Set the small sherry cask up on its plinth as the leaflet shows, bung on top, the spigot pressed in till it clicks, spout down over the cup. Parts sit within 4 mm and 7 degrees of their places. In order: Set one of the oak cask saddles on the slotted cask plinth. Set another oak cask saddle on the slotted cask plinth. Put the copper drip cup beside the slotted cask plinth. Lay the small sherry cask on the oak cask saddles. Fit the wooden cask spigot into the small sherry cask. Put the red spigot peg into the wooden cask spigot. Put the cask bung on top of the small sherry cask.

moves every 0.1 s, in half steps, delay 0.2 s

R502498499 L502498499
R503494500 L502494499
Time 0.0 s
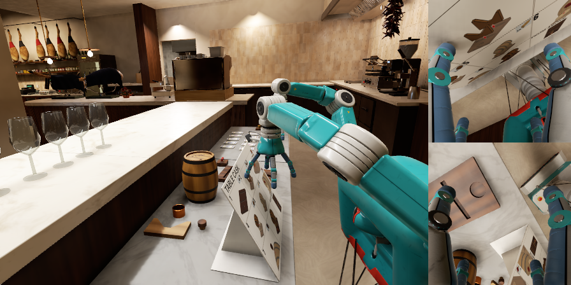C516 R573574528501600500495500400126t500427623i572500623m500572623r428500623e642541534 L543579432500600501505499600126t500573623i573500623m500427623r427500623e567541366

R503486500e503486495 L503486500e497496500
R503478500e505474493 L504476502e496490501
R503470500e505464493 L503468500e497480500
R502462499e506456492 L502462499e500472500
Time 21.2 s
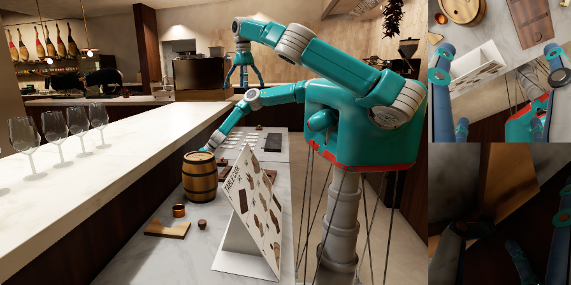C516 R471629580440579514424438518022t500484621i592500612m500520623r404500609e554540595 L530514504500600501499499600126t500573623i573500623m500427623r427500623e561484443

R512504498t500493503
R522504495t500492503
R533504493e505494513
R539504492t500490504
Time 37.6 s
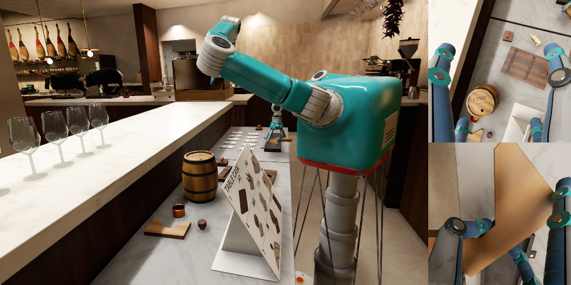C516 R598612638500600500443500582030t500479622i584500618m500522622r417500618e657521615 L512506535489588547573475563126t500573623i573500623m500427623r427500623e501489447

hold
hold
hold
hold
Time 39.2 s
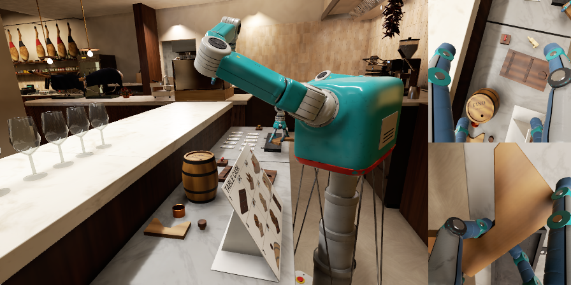C516 R598613638500600500444500583030t500479622i584500618m500522622r417500618e657521614 L512506536490588547574475562126t500573623i573500623m500427623r427500623e500489447

R506496499 L504496501
R504496501
hold
R504496498
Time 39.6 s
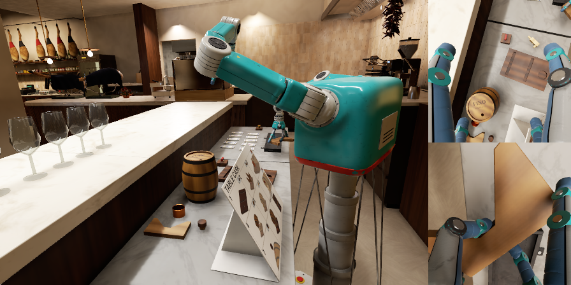C516 R598613638500600500443500582030t500479622i584500618m500522622r417500618e656521614 L512506536490588547574475563126t500573623i573500623m500427623r427500623e500489447

hold
hold
hold
R479484479495514509500 L515524508501514501500t500492500i492500500m500508500r508500500
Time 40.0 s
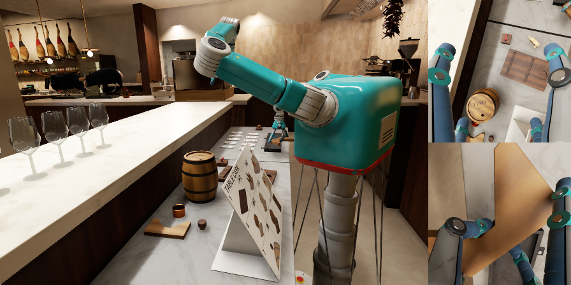C516 R598612638500600500443500582030t500479622i584500618m500522622r417500618e657521614 L512506536490588547574475563126t500573623i573500623m500427623r427500623e500489447

R458468454490528518500 L529552515504528501500t500488500i488500500m500512500r512500500
R443456438487536523500 L538572520507538501500t500489500i489500500m500511500r511500500
R434450430483542525500e503474497 L542582524509544502500t500491499i489500499m500511499r511500499
R428448425478546528500e500476497 L548590527510548504500t500494500i489500500m500511500r511500500
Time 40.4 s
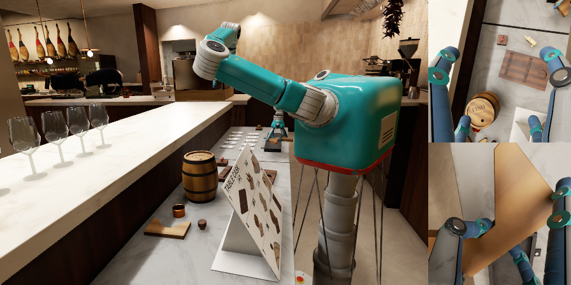C516 R592609632492600496455500589030t500479622i584500618m500522622r417500618e658518614 L516514538495587550582475552113t500563623i563500624m500437624r437500624e498495447

R428448425475546528500e500480497 L550592528512548505500t500495500i489500500m500511500r511500500
R426446423473546527500 L550592528516548506500t500495500i488500500m500512500r512500500
R426446423470546524500 L548592527517546505500t500494500i488500500m500512500r512500500
R426446421466544523500 L547590526517546505500t500492500i488500500m500512500r512500500
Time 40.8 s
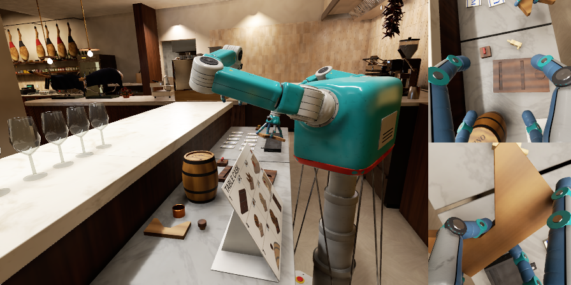C516 R576598615469594486487510599030t500479622i584500618m500522622r417500618e657513614 L526534545511583555595475518092t500555623i550500623m500450623r450500623e494507450

R426446421463542523500 L545586527519544506500t500491500i495500500m500505500r505500500e493560520
R425446422462540522500 L541576523517538508500t500491500i495500500m500505500r505500500
R426448423460538521500e467484489 L534560516514528505500t500491500
R429448423460536521500 L519534509509516502500t500497500i492500499m500508499r508500499
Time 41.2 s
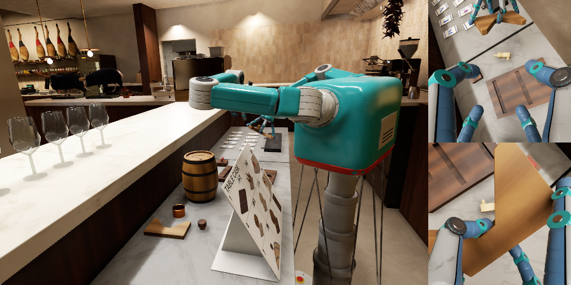C516 R560586598448582477515536592030t500479622i584500618m500522622r417500618e653511612 L537553551527576559596480482071t500545623i539500623m500461623r461500623e492520455

R432450426459534519500 L506510503t500487497i479500494m500521494r521500494
R440456435461528516500 Lt500496499i496500499m500504499r504500499
R450464448467522513500 Lt500500501i507500501m500493501r493500501
R471478469482512508500 L501496499
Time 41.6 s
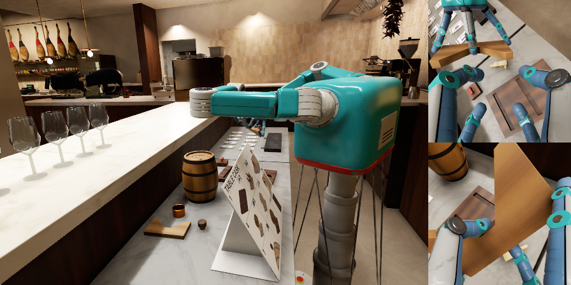C516 R544576582431566470530564571030t500479622i584500618m500522622r417500618e645508609 L540560553532573560594483471047t500534622i526500621m500474621r474500621e492524456

hold
R503496497
hold
L503500500t500495499i496500500m500504500r504500500
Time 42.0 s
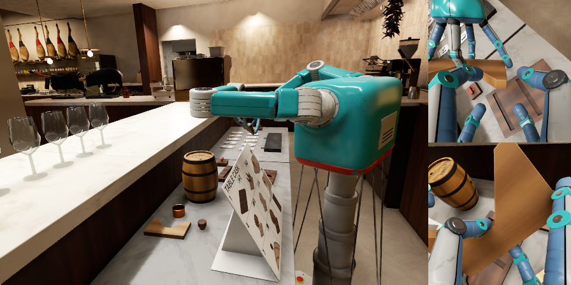C516 R539572576426559468532573560030t500479622i584500618m500522622r417500618e642507608 L540560553532573560594483472060t500537624i536500623m500464623r464500623e492524456

L505510510501502501500t500494499
L507522522501506501500t500494499i496500500m500504500r504500500
L509532532t500495500i496500500m500504500r504500500
L511534536503502500500t500496500i496500500m500504500r504500500
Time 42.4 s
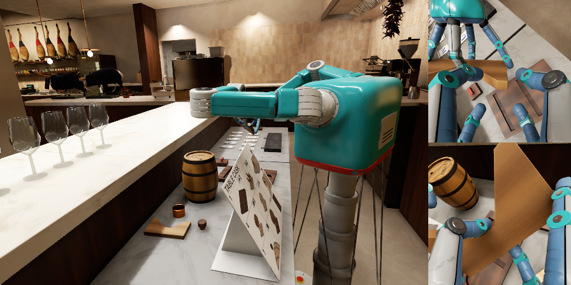C516 R539572576426559468532573561030t500479622i584500618m500522622r417500618e642507608 L540562555532573560594483470053t500533623i534500623m500466623r466500623e493526458

L510530531t500496500i496500500m500504500r504500500
L508522521t500496500i496500500m500504500r504500500
L505510510t500496500i496500500m500504500r504500500
Lt500496500i496500500m500504500r504500500
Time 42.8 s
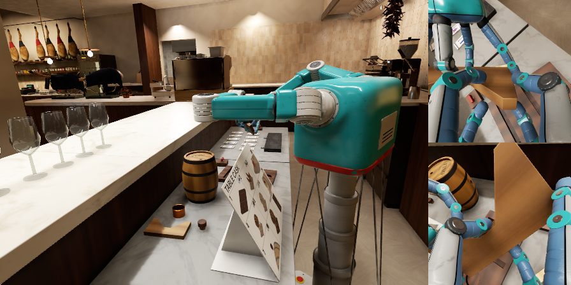C516 R539573576426559468532573561030t500479622i584500618m500522622r417500618e642507608 L542569562533572560593483468043t500527623i529500623m500471623r471500623e494531465

Lt500496500i496500500m500504500r504500500
Lt500496500i496500500m500504500r504500500
Lt500496500i496500500m500504500r504500500
Lt500500501i496500500m500504500r504500500
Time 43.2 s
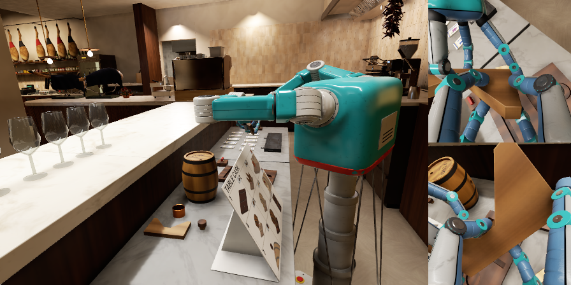C516 R539572576426559468532573561030t500479622i584500618m500522622r417500618e642507608 L542570563533572560593483469034t500522623i525500623m500475623r475500623e494531465

Lt500501500i496500500m500504500r504500500
Li496500500m500504500r504500500
Li501500500m500504500r504500500
Li501500500m500504500r504500500
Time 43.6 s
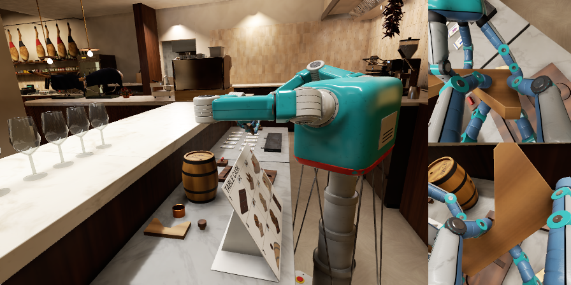C516 R539573576426559468532573561030t500479622i584500618m500522622r417500618e642507608 L542570563533572560593483469029t500522623i521500623m500480623r480500623e494531465

Lm500505500r505500500
Lm500505500r501500500
Lt500494498i491500497m500508497r508500497
Lt500482492i475500487m500523486r523500486
